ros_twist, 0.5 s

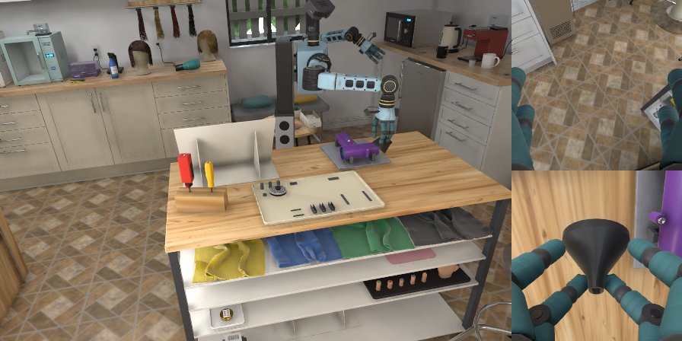R 310 -607 165, -4 -5 -100, -19 98 -4, 50, tips 18 -33 131, 19 33 131, -19 13 133, -19 -14 133. L 465 276 314, 75 -25 -61, -32 -95 0, 112, tips 19 66 131, 19 -66 131, -19 -66 131, -19 66 131. Base. Camera -57 -2087 793, -10 88 -46, 99 8 -6

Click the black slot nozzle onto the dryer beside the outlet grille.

right_twist: {linear: {x: 0.000, y: 0.001, z: 0.001}, angular: {x: 0.00, y: 0.00, z: 0.00}}
right_gripper: {position: 0.050}
right_thumb: {thumb_x: 0.000, thumb_y: 0.000, thumb_z: 0.000}
right_index: {index_x: 0.000, index_y: 0.000, index_z: 0.000}
right_middle: {middle_x: 0.000, middle_y: 0.000, middle_z: 0.000}
right_ring: {ring_x: 0.000, ring_y: 0.000, ring_z: 0.000}
left_twist: {linear: {x: 0.000, y: 0.001, z: 0.000}, angular: {x: 0.00, y: 0.00, z: 0.00}}
left_gripper: {position: 0.112}
left_thumb: {thumb_x: 0.000, thumb_y: 0.000, thumb_z: 0.000}
left_index: {index_x: 0.000, index_y: 0.000, index_z: 0.000}
left_middle: {middle_x: 0.000, middle_y: 0.000, middle_z: 0.000}
left_ring: {ring_x: 0.000, ring_y: 0.000, ring_z: 0.000}
cmd_vel: {linear: {x: 0.146, y: 0.023}, angular: {z: -0.003}}
